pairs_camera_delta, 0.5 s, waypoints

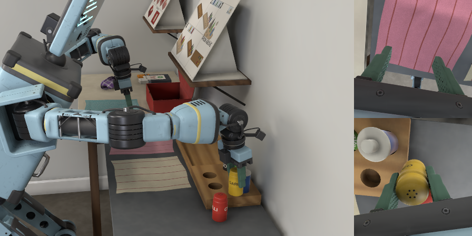R 181 187 1465, 12 90 42, 48 32 -82, 41. L -192 -52 1969, 16 91 38, 17 36 -92, 66. Base. Camera 798, 1 -93 -35

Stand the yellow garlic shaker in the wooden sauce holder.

R: position x=-53 y=-24 z=+70 rotation rx=+0.2 ry=-0.2 rz=+0.3 grip=-10 | L: position x=+0 y=-1 z=+0 | base forward=+0 left=+0 turn_left=+0.0
